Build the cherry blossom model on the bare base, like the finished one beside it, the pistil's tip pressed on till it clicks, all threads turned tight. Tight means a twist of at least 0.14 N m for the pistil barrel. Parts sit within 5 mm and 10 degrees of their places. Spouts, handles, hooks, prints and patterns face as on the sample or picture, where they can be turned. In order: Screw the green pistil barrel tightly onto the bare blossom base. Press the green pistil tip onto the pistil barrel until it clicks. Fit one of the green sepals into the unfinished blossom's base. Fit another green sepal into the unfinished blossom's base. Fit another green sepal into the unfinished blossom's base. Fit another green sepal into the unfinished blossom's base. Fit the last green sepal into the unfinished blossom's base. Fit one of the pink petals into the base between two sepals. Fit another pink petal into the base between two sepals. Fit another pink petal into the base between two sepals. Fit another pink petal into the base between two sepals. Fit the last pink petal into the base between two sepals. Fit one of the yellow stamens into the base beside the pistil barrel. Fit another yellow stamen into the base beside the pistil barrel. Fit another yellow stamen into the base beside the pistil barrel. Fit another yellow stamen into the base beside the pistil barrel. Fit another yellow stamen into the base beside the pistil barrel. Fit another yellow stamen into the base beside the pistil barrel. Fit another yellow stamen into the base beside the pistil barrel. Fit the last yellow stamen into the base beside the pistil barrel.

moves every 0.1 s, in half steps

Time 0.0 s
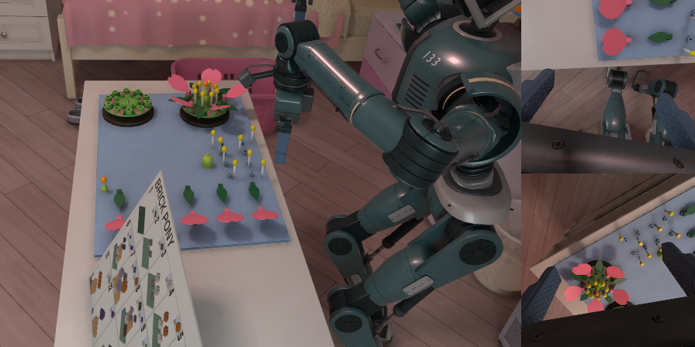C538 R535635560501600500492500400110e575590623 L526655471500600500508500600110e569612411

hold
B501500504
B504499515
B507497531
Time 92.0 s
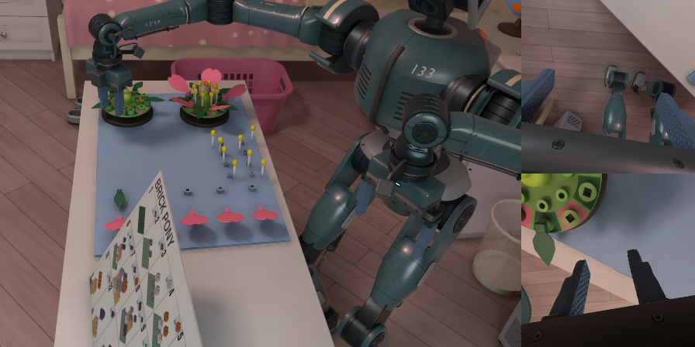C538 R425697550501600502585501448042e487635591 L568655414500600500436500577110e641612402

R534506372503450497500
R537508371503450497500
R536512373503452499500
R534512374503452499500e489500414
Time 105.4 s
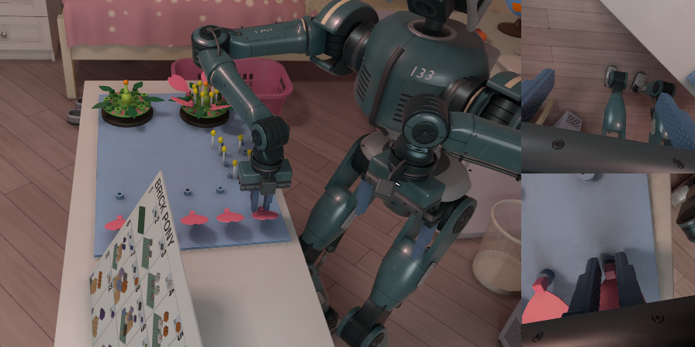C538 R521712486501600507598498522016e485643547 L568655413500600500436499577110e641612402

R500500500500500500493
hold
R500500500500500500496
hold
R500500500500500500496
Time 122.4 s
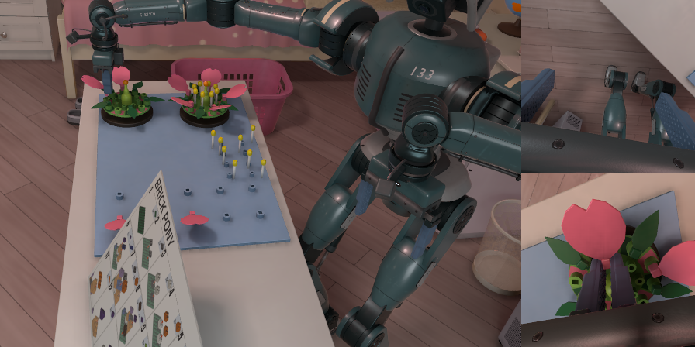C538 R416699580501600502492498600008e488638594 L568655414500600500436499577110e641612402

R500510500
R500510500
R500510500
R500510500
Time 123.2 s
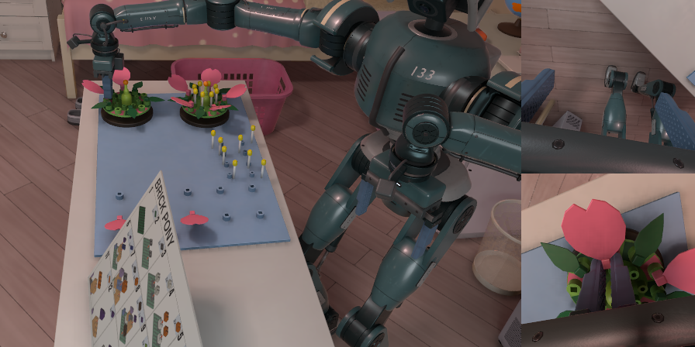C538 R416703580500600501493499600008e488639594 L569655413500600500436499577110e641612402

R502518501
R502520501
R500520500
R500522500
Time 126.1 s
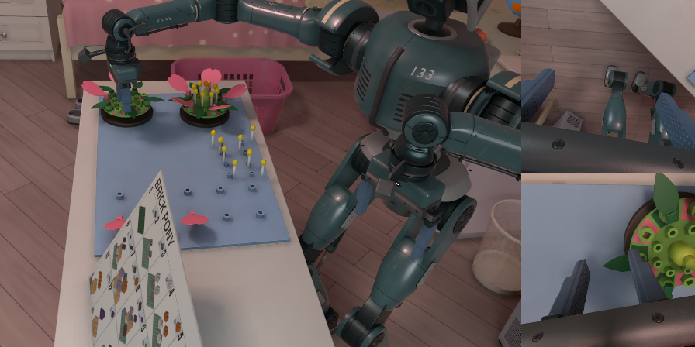C538 R433695554501600502452499588043e491637600 L568655414500600500436500577110e641612402

R574506392499448496500
R573506389501446498500
R572508391501448498500e480498458
R575508390501448496500
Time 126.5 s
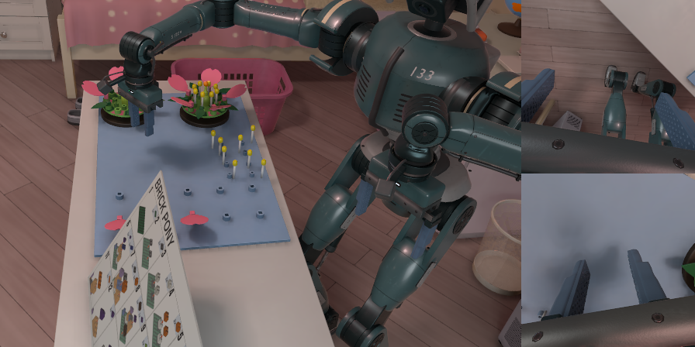C538 R448697531502600503422499563043e488638593 L568655414500600500436500577110e641612402

R571508393501448496500
R572510391501448498500
R571510393501448498500
R571508393501448498500
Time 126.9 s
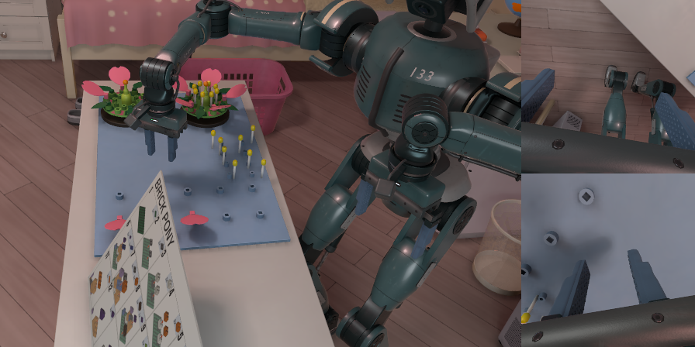C538 R463699508502600505404501529043e484639579 L568655414500600500436500577110e641613402

R571508393501450498500
R572510391500448500500
R568510398500452500500
R563510407500456500500
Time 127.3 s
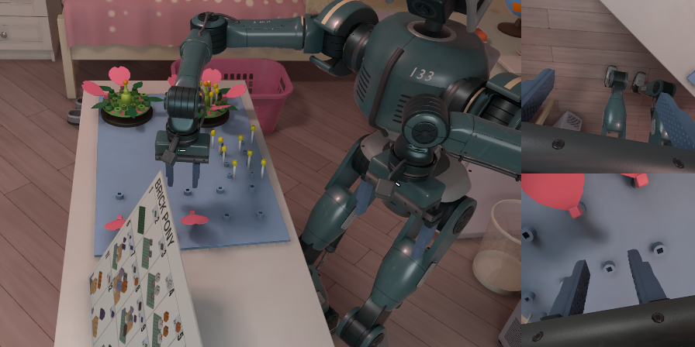C538 R478701486501600506400501494043e483641559 L568655414500600500436500577110e641613402

R549508428503466499500
R532506454500478500500
R514504477500488500500
R505502491
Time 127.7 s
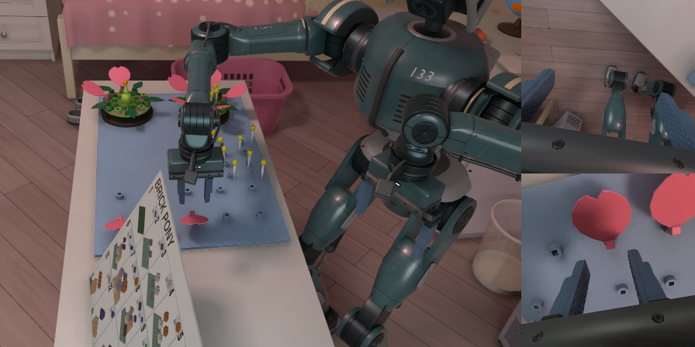C538 R484702477500600507402501479043e484642548 L568655414500600500436500577110e641613402

hold
hold
hold
R495512503498500499493
R492526506497502501500
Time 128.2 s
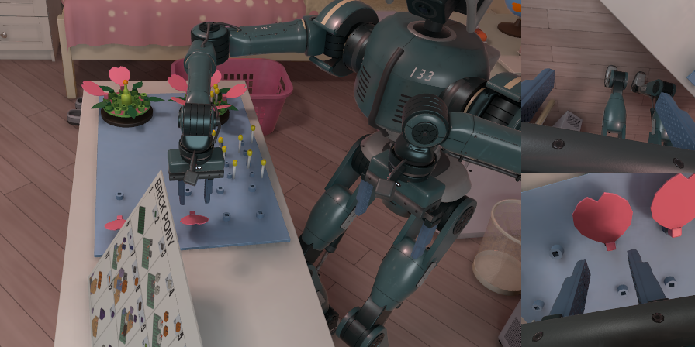C538 R484703477500600507402502479037e484642548 L568655414500600500436499577110e641613402

R492534504499502502493
R497534501
R500532500500500500493
R498528499e502506501
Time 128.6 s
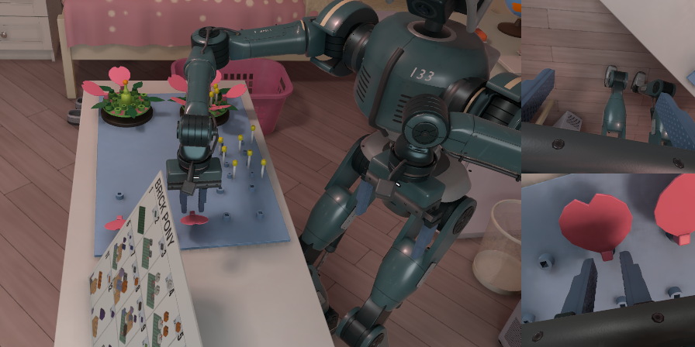C538 R483710478499600506402501479023e484645548 L568655413500600501436499577110e641613402

R498518499
R500510500
hold
hold
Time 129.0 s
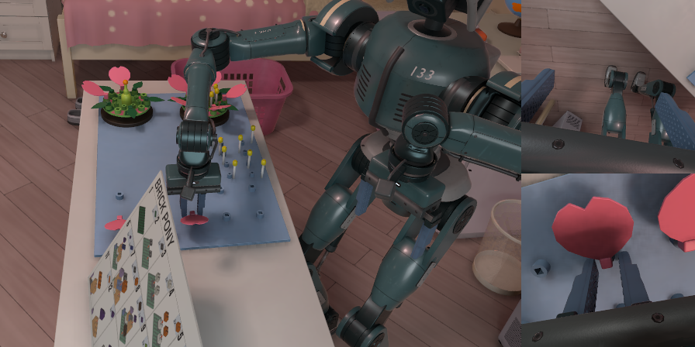C538 R483712478499600506402501479023e485646548 L568655414500600500436499577110e641612402

R500500500500500500493
hold
R500500500500500500493
R500500500500500500493
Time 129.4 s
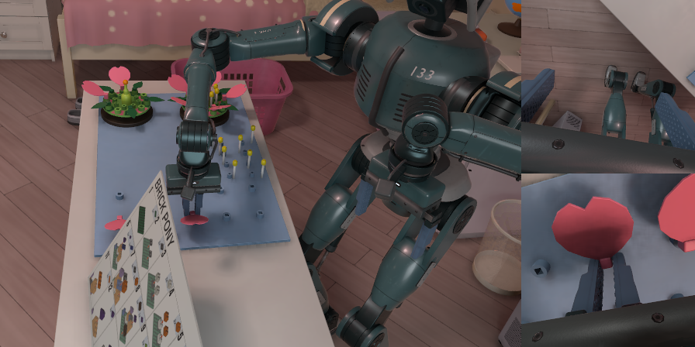C538 R483712478499600506402501479012e485646548 L568655414500600500436499577110e641612402

R500500500500500500495
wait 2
R500500500500500500497
R500500500500500500497
R500500500500500500497
R500500500500500500497
R500496500
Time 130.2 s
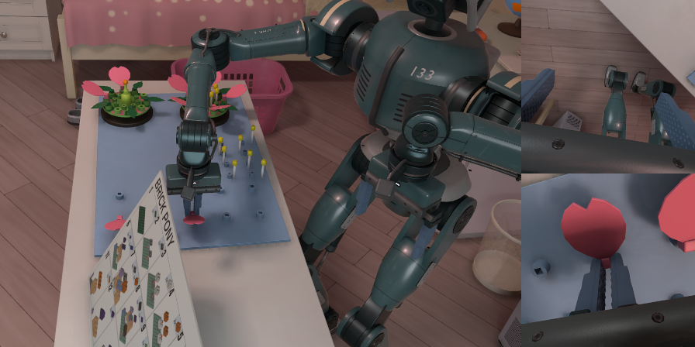C538 R483712478499600506402501479008e485646548 L568655414500600500436499577110e641612402

R500482500
R499468504500498500500
R492464518500496500500
R482466536500492500500
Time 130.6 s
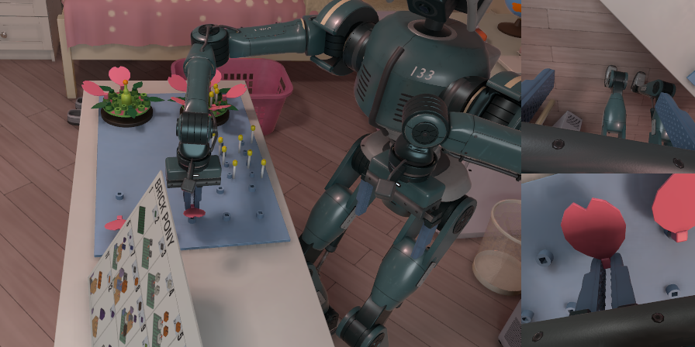C538 R482707479499600506402501478008e484643550 L568655413500600501436499577110e641612402

R470472566498484499500
R457476591498478499500
R449480609498474499500
R444482616499472497500
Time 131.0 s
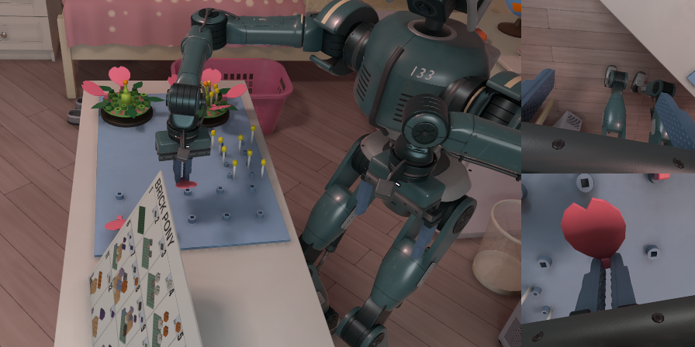C538 R474702497498600505407500464008e483640568 L568655414500600501436499577110e641612402

R444482618499472497500
R444482618498472499500
R446484617498470499500
R444486618499470497500
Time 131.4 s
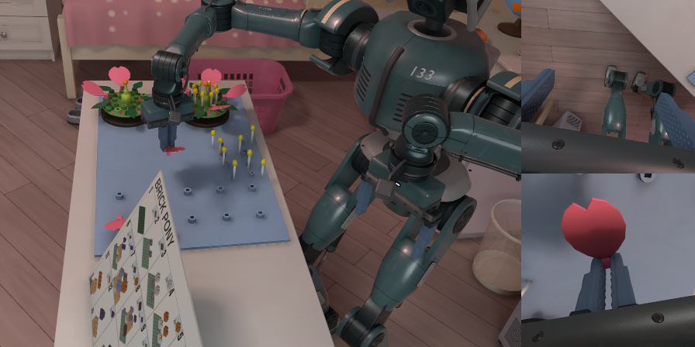C538 R462698521499600503416500445008e487638591 L568655414500600501436499577110e641612402

R443486620499472497500
R444486618498472499500
R444488618500470500500
R444490616501470498500
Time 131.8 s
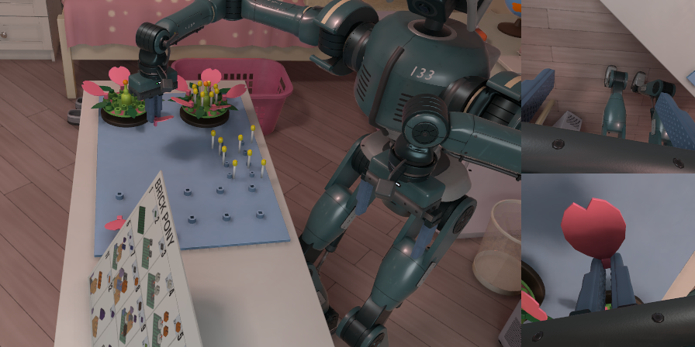C538 R450695547499600501429500429008e495637606 L568655414500600501436499577110e641612402

R447494615499472497500
R449496609498474499500
R458504589500478500500
R470510566500482500500
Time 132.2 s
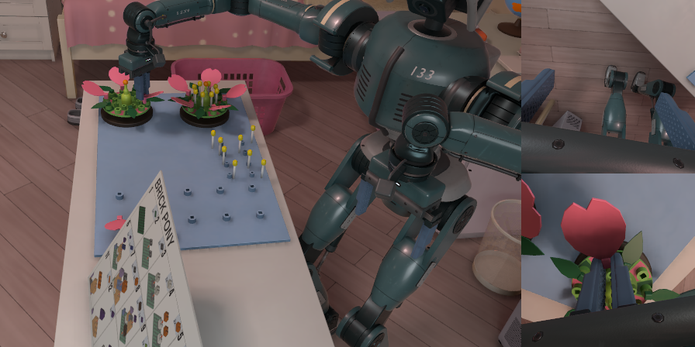C538 R440694569501600500443501418008e500636613 L568655414500600500436499577110e641612402

R482516536
R492516516
R497510503502498501500
R500504500
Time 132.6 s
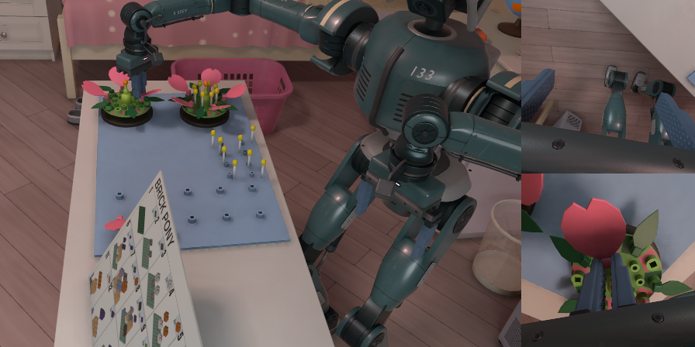C538 R438697575501600500447501415008e501636614 L568655414500600500436499577110e641612402

hold
hold
hold
R498504499
R498508499500502500500
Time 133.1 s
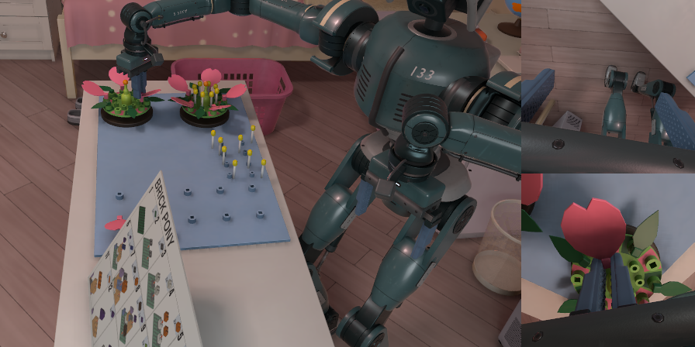C538 R438698574500600501448501415008e500636614 L568655414500600500436499577110e641612402

R498512499
R498512499
R500510500
R500510500
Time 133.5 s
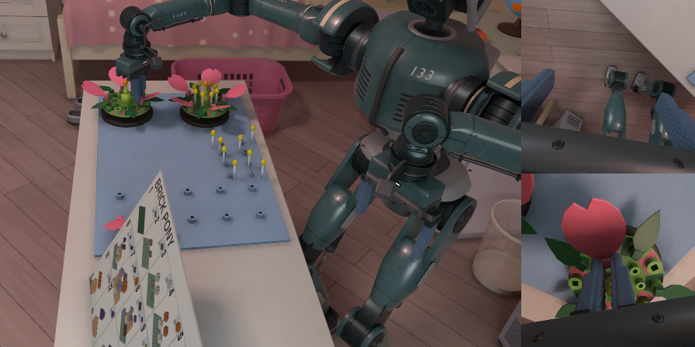C538 R437700574501600501447501415008e500637613 L568655414500600500436499577110e641612402

R500510500
R500510500
R500510500
R500514500
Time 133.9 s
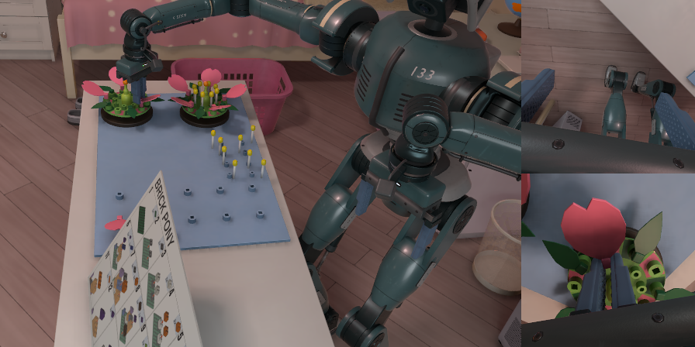C538 R437702574501600501447501415008e500637613 L568655413500600500436499577110e641612402

R500514500
R500512500
R500514500
R500516500
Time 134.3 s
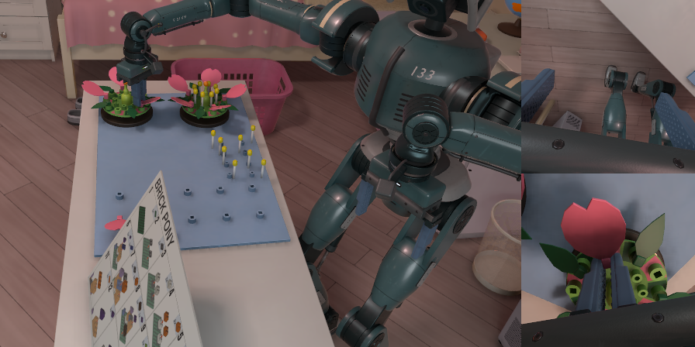C538 R437703574500600501447501415008e500637613 L568655413500600500436499577110e641612402

R500518500
R500518500
R500522500
R497502501
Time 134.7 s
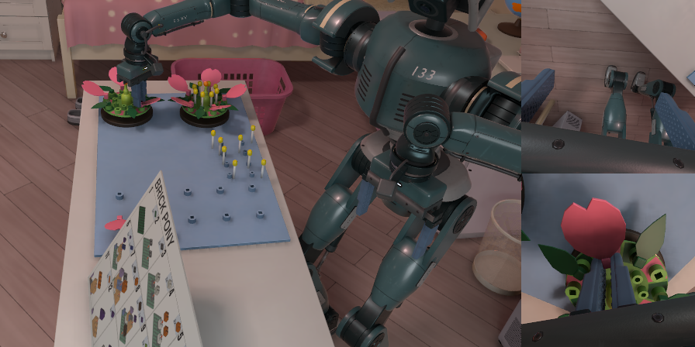C538 R437704574500600501447500415008e500637613 L569655413500600501436499577110e641612402

hold
hold
R500502500
hold
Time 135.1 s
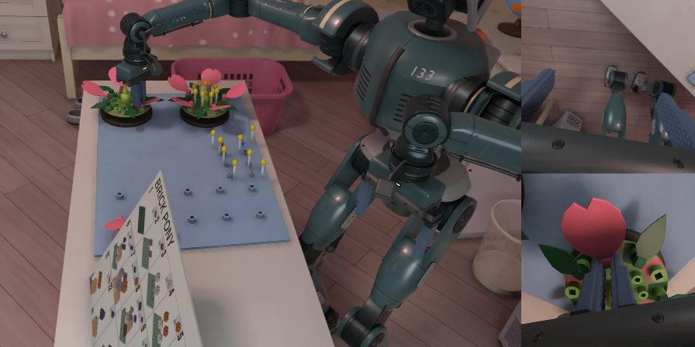C538 R437704574501600501447501415008e500638613 L568655413500600501436499577110e641612402

hold
R500502500500500500509
hold
R500502500
hold
R502496501
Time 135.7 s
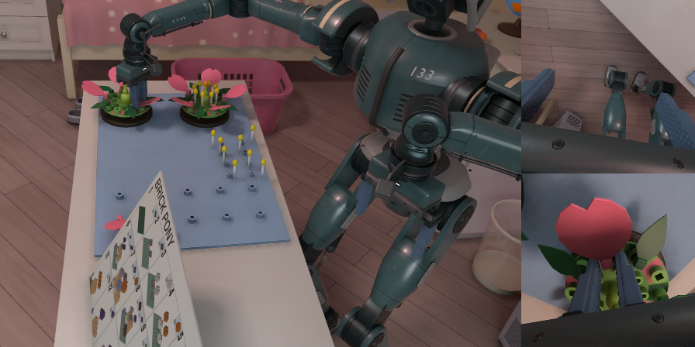C538 R437704574501600501447501415017e500638613 L568655414500600500436499577110e641612402

R502480501
R501460496498502499526
R503448484498516499500
R508446471500532500500
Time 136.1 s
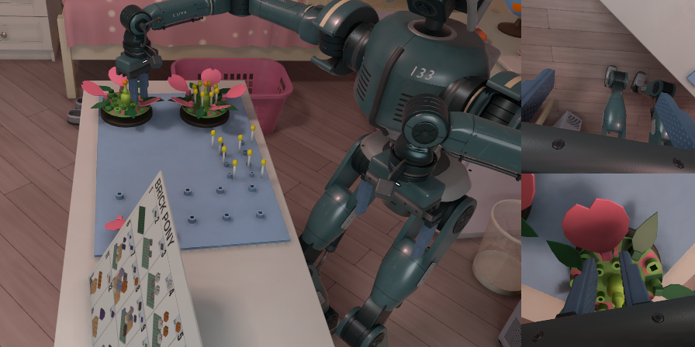C538 R438697573501600500443500418029e500637613 L568655414500600500436499577110e641612402

R515450448501558498500
R520456427499580497500
R523470411499596497500
R525482407499604497500
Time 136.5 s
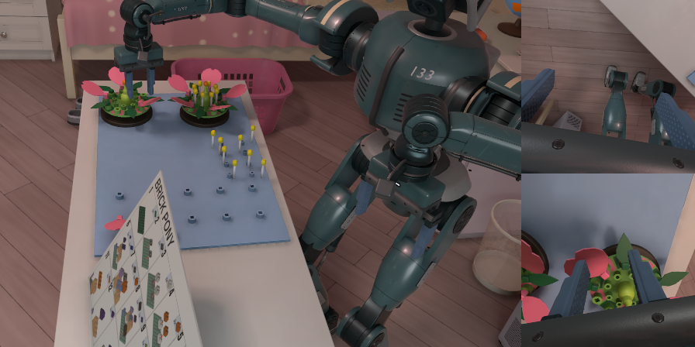C538 R441688559501600499410501457043e497636609 L568655414500600500436500577110e641612402

R525494405499608497500
R525502405498608499500e472500457
R523510404498606499500e475498456
R523512404498606499500e475504449
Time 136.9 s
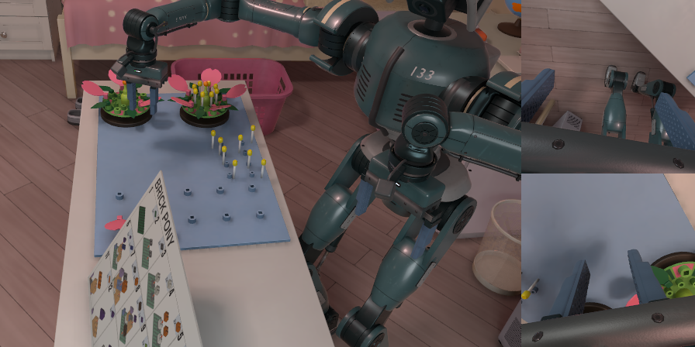C538 R446688539500600498405501532043e491637600 L568655414500600500436500577110e641612402

R526516403498608499500
R525516405499608502500
R525518405499608502500
R523518406499606502500
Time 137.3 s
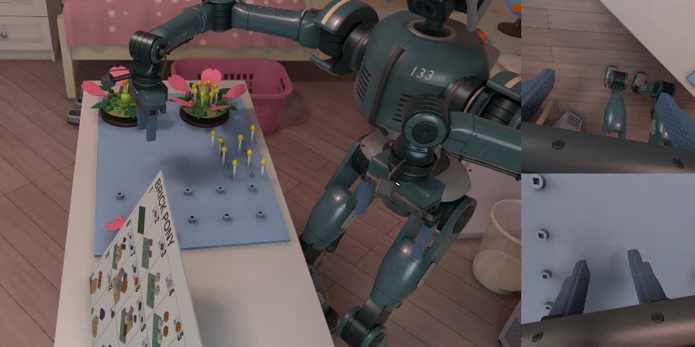C538 R452692519497600498455500589043e486639587 L568655414500600500436500577110e641612402

R522520408499606502500
R525520407500608500500
R525518407500608500500
R525518405499608502500e496508406
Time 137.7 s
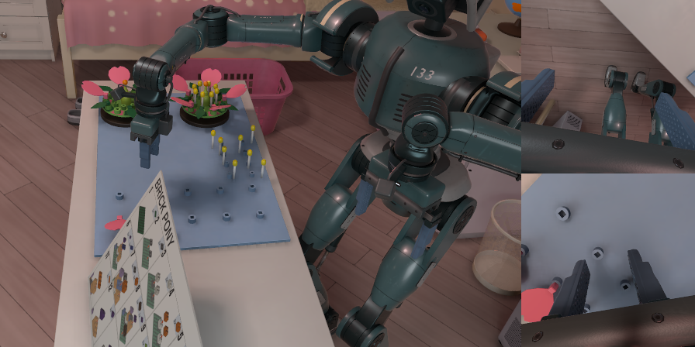C538 R457696499496600501530500595043e483642569 L568655414500600500436500577110e641612402

R527518408501606503500e502504406
R527518408502606501500
R524516415502598501500
R521516425500584500500
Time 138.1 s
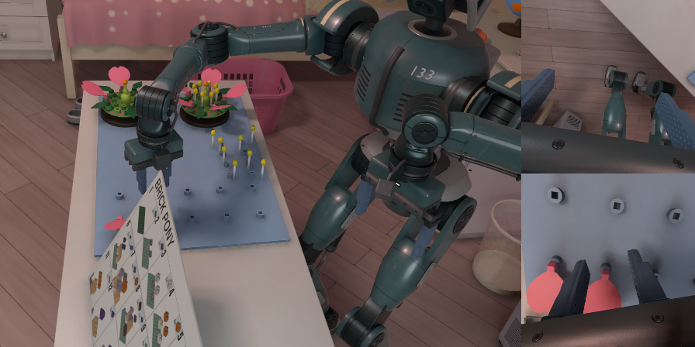C538 R462700480498600506587499550043e484643549 L568655413500600500436500577110e641612402

R515514450499558502500
R509512472500536500500
R504506489500516500500
hold
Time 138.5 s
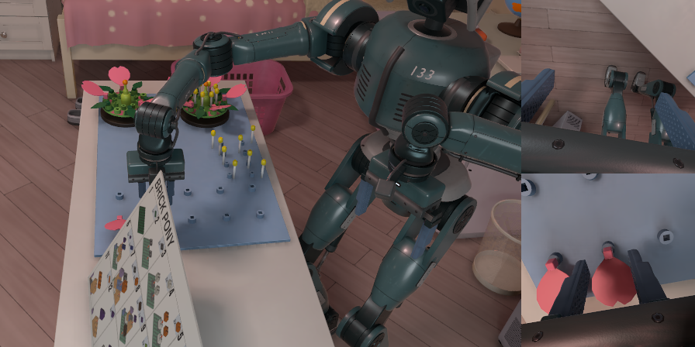C538 R464702472499600507598499522043e487645540 L568655414500600500436500577110e641612402

hold
R499512504500500500493
R497526508
R497536508500500500493
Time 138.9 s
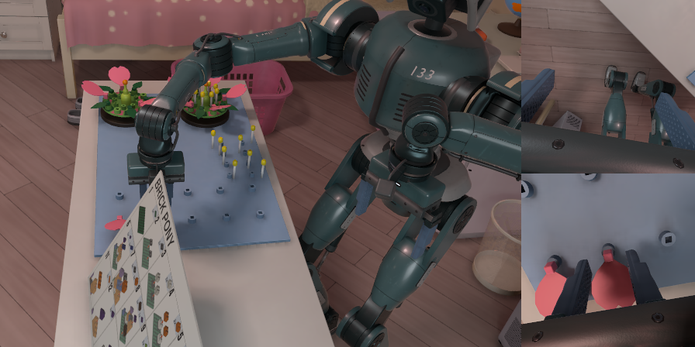C538 R464705473499600507598499522036e487646541 L568655414500600500436499577110e641612402

R497534503499500502493
R498532499
R500528500500500500493
R500518500
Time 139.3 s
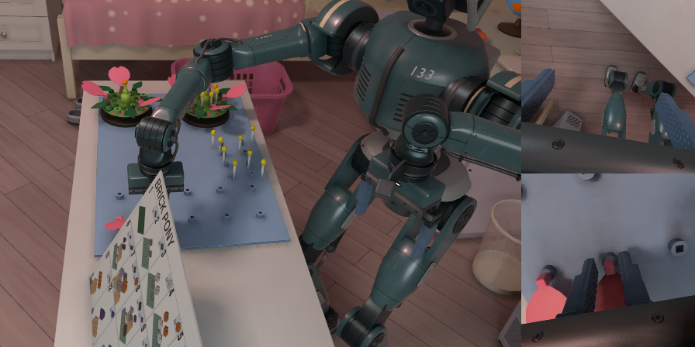C538 R464711474499600507598500522023e487649541 L568655413500600500436499577110e641612402

R500510500
hold
hold
R500500500500500500493
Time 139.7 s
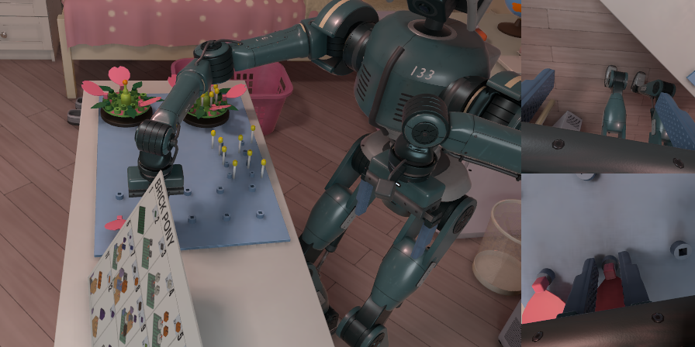C538 R464713474499600507598500522023e487650541 L568655414500600500436499577110e641612402

hold
R500500500500500500493
hold
R500500500500500500496
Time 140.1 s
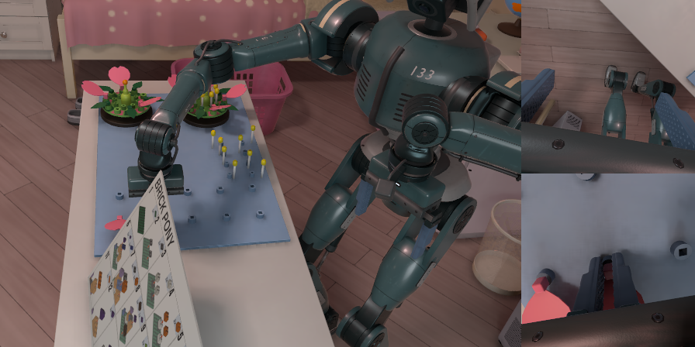C538 R464713474499600507598500522011e487650541 L568655414500600500436499577110e641612402

hold
R500500500500500500496
hold
R500500500500500500497
R500500500500500500497
hold
R500498500
